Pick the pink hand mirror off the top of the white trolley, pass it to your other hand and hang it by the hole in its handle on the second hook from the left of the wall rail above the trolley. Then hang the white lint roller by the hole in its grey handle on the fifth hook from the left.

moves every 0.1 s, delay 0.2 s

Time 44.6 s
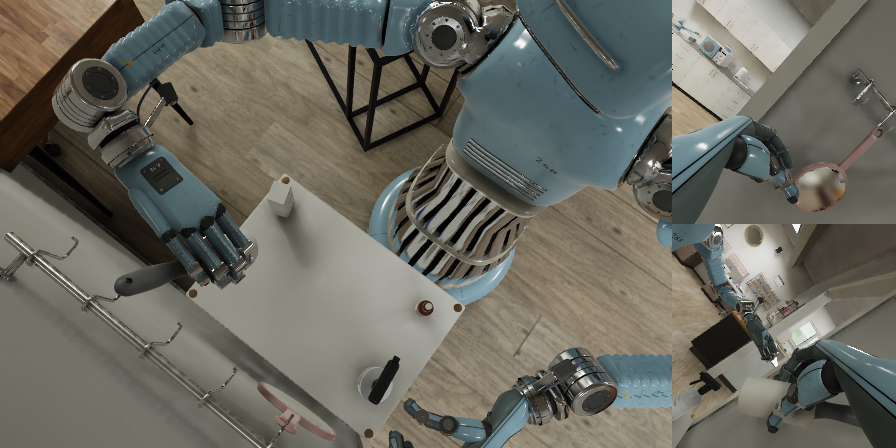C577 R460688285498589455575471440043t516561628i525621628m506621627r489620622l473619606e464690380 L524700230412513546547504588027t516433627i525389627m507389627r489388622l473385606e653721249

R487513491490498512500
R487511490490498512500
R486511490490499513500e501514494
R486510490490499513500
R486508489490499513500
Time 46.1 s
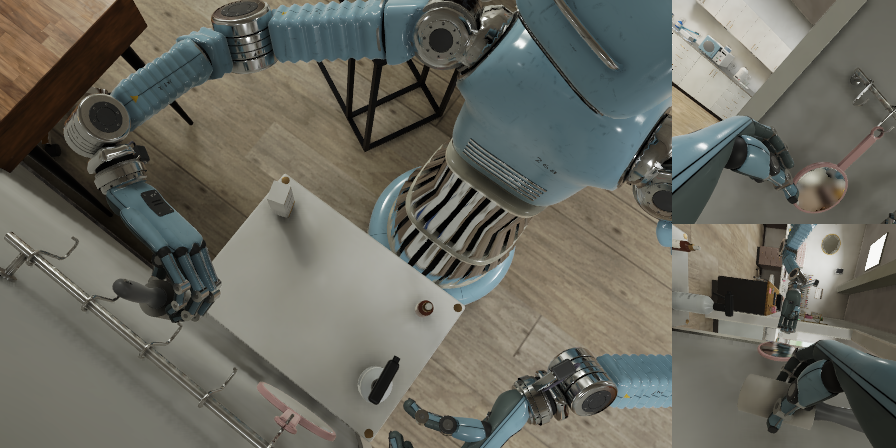C577 R443697272463551423588492453043t516561628i525621628m506621627r489620622l473619606e466703376 L524701230412513546547504588027t516433627i525389627m507389627r489388622l473385606e653721250

Rt500499499i500501500m500501500r500501500l500501500
Rt500497499i501503500m500503500r500503500l500504500
Rt500496499i501505500m500505500r500505500l500506500
Rt500482499i500516500m500516500r500514501l500515500
Rt500480499i499518499m500518499r500517499l500511500
Rt500488499i499509499m500509499r500509499
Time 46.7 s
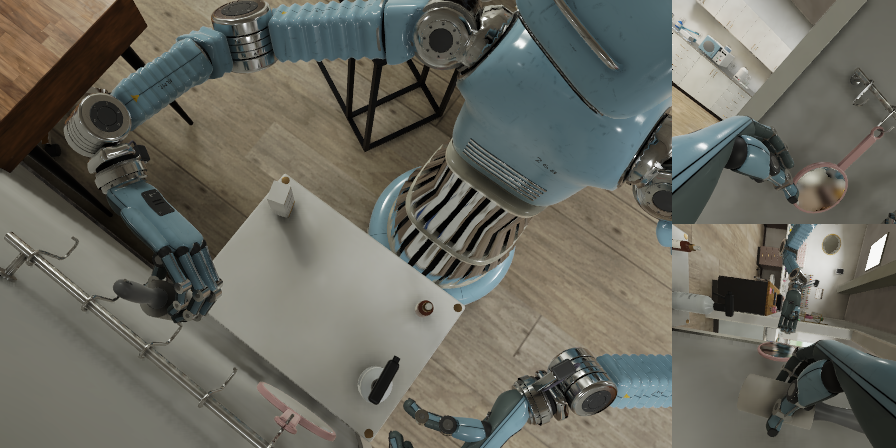C577 R443697272463551423588492453054t516556628i526626628m506626628r489625623l472624606e466703376 L524701230412513546547504588027t516433627i525389627m507389627r489388622l473385606e653721250

R501500501t500493499i500504499m500504499r500505499l500509500
R507500508501500499500t500495499r500504500l500511500
R513500517503500497500i500502500m500502500
R519499524504500497500l500503500
R522498528504500497500
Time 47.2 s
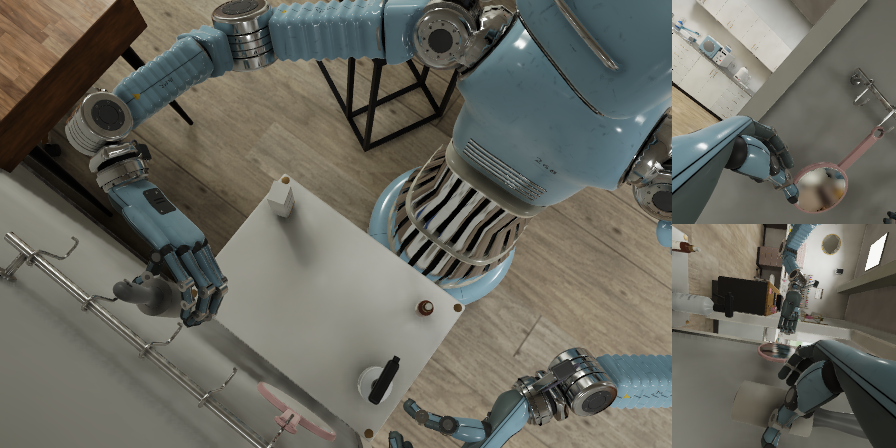C577 R445697275464553423588491453086t516539627i525641627m506641627r489641622l472643606e467703380 L524701230412513546547503588027t516433627i525389627m507389627r489388622l473385606e653721250

R523499530505499496500t500498500
R524499530505499495500e509497529
R524499530505499496500e511498529
R522499528505499496500
R514500518
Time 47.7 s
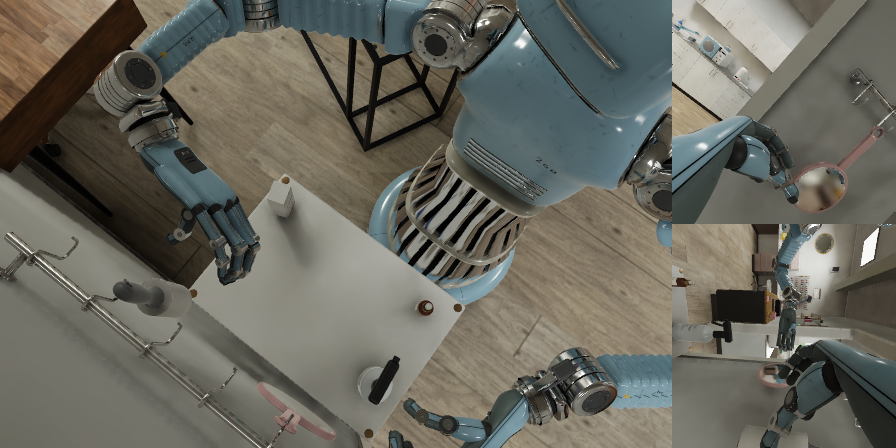C577 R457697291468561428587489452089t516536627i525642627m506642627r489642622l472645607e471701398 L524701230412513547547504588027t516433627i525389627m507389627r489388622l473385606e653721250

hold
R500500500
R500500499501500500500
hold
R500499501500500500500
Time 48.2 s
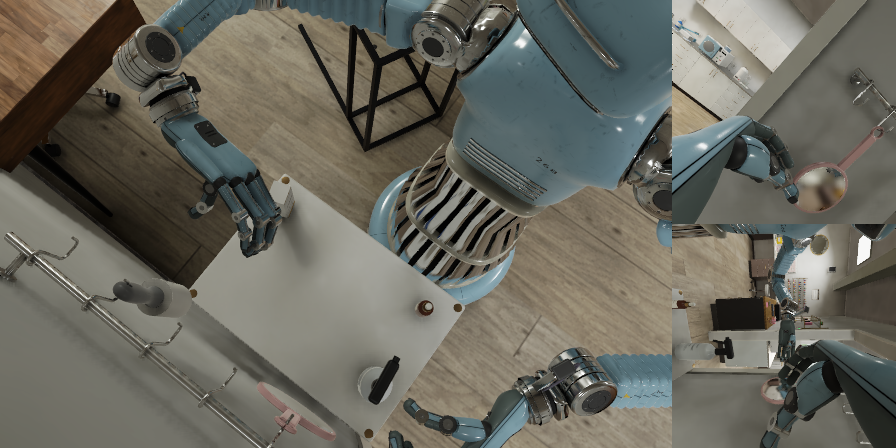C577 R462697297470565430587489452089t516536627i525642627m506642627r489642622l472645607e473700402 L524701230412513546547503588027t516433627i525389627m507389627r489388622l473385606e653721250

hold
R500500500
hold
hold
hold
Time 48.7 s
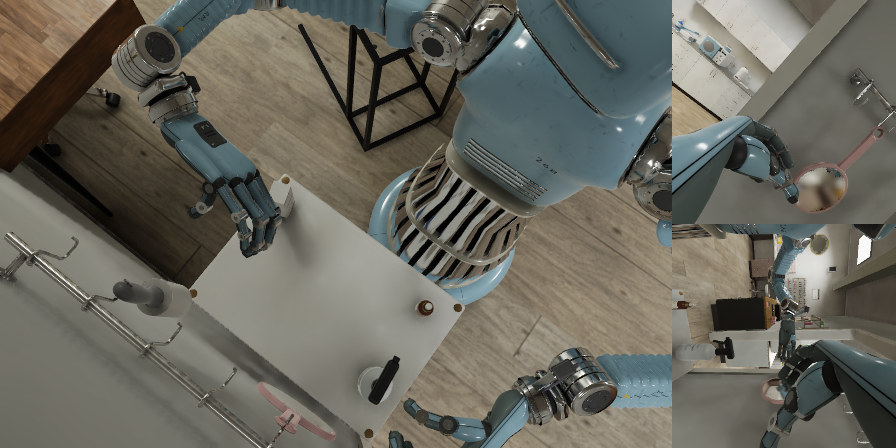C577 R462697297470565430587489452089t516536627i525642627m506642627r489642622l472645607e473700402 L524701230412513546547504588027t516433627i525389627m507389627r489388622l473385606e653721250

hold
hold
hold
hold
hold
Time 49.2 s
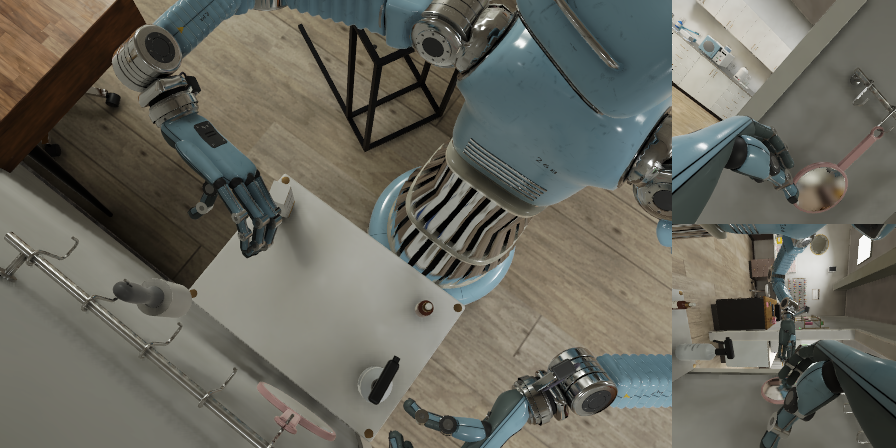C577 R462697297470565430587489452089t516536627i525642627m506642627r489642622l472645607e473700402 L524701230412513546547504588027t516433627i525389627m507389627r489388622l473385606e653721250

hold
hold
hold
hold
hold
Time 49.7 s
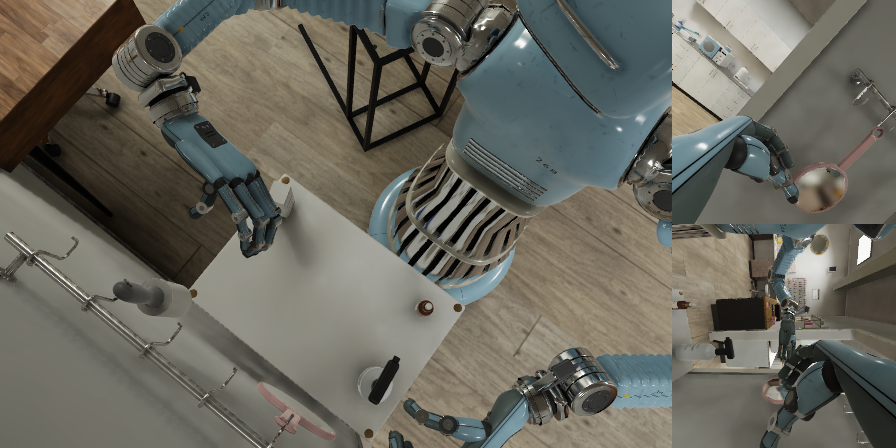C577 R462697297470565430587489452089t516536627i525642627m506642627r489642622l472645607e473700402 L524701230412513546547504588027t516433627i525389627m507389627r489388622l473385606e653721250

done
